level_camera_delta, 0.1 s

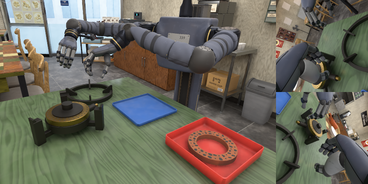R -321 234 840, -25 92 -31, 35 -22 -91, 33, tips 15 23 124, 21 71 125, 4 71 126, -12 72 122, -28 74 109. L -168 244 747, -17 92 -35, 98 18 -1, 30, tips 16 -24 124, 21 -69 125, 4 -70 125, -12 -72 122, -27 -74 109. Camera 1194, 1 40 92, 100 -2 0

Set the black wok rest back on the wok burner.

R498507530501476516501t500499500i500501500m500500500r500501500l500500500 L511509528486517493504t500502500i500498500m500499500r500500500l500500500
